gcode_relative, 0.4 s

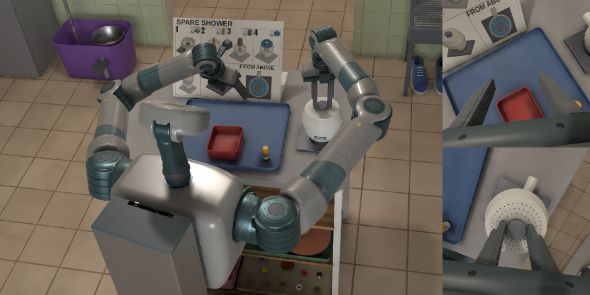R 747 -126 162, 0 1 -100, 47 -88 0, 37. L 674 160 202, 47 -6 -88, -13 -99 0, 78. Base. Camera -765 -624 1537, 62 37 -70, 42 -90 -11

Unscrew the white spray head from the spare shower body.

T1 G91 G1 X-1.2 Y0.2 Z0.0 A-0.2 B0.2 C-6.8 S46.8
